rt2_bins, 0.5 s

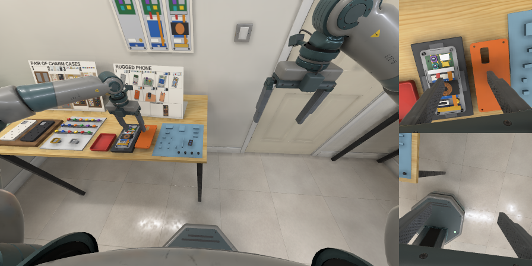R 467 -234 1088, 0 0 -100, 0 -100 0, 128. L 601 370 865, 0 0 -100, 0 -100 0, 83. Base. Camera 134 5 1380, 66 3 -75, 5 -100 0

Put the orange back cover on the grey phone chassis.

0 128 128 128 128 128 128 0 121 98 118 129 127 128 90 128 128 128
